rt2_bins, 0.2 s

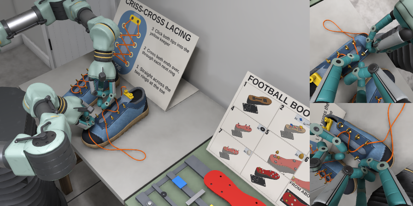R 440 6 83, 53 36 -77, -60 -48 -64, 8, tips 0 24 113, 6 3 144, -5 3 144. L 475 38 114, -17 -44 -88, -85 -39 36, 22, tips 0 -28 102, 12 -7 147, -12 -7 147. Base. Camera 533 -887 1000, 10 71 -70, 99 -14 0

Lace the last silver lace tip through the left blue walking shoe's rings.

0 128 128 128 128 128 128 231 128 128 128 128 128 128 128 128 128 128 128 128 128 128 128 217 128 128 128 128 128 128 128 128 128 128 128 128
